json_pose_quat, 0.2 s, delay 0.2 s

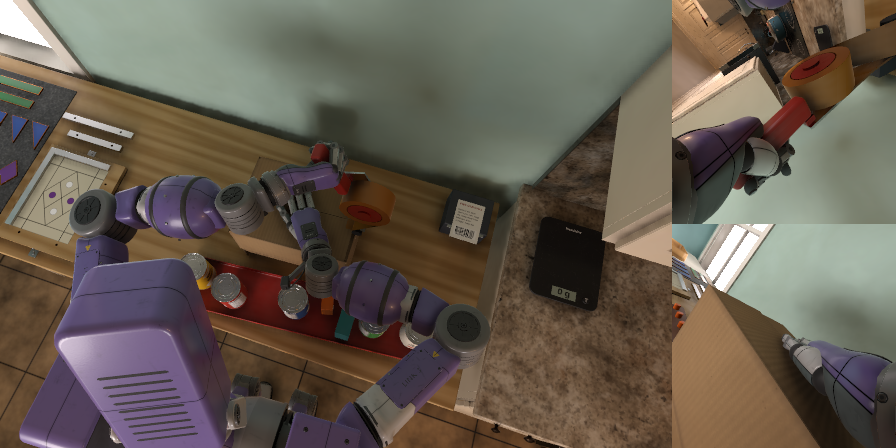R 494 -15 187, 37 11 -92, 77 51 37, 30, tips 55 104 74, 26 144 97, 4 153 102, -18 145 97. L 574 -69 481, 99 -8 -7, 7 99 -10, 0, tips 39 -75 93, 20 -41 110, 6 -31 73, -7 -24 71. Base. Camera 153 -181 1219, 33 8 -94, 26 -97 1
{"right": {"position": [0.494, -0.015, 0.187], "rotation": [0.137, 0.473, 0.858, 0.142], "gripper": 0.030, "thumb": [0.055, 0.104, 0.074], "index": [0.026, 0.144, 0.097], "middle": [0.004, 0.153, 0.102], "ring": [-0.018, 0.145, 0.097]}, "left": {"position": [0.574, -0.069, 0.481], "rotation": [0.681, -0.009, 0.730, -0.062], "gripper": 0.000, "thumb": [0.039, -0.075, 0.093], "index": [0.020, -0.041, 0.110], "middle": [0.006, -0.031, 0.073], "ring": [-0.007, -0.024, 0.071]}, "base": [0.000, 0.000, 0.000]}

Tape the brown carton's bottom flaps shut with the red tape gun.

{"right": {"position": [0.493, -0.017, 0.182], "rotation": [0.130, 0.478, 0.860, 0.125], "gripper": 0.015, "thumb": [0.054, 0.104, 0.076], "index": [0.026, 0.135, 0.105], "middle": [0.005, 0.149, 0.107], "ring": [-0.017, 0.144, 0.097]}, "left": {"position": [0.577, -0.011, 0.466], "rotation": [0.680, -0.046, 0.725, -0.100], "thumb": [0.039, -0.090, 0.073], "index": [0.019, -0.034, 0.106], "middle": [0.005, -0.033, 0.071], "ring": [-0.008, -0.024, 0.068]}}
